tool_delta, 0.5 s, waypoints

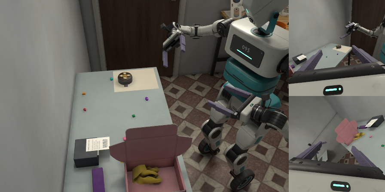R 159 753 1143, -4 15 -99, -59 79 15, 128. L 341 767 855, -69 12 71, 71 -6 70, 128. Base. Camera 1085, 0 67 74, 100 0 0

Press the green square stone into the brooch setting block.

R498580482462478439500 L500500500
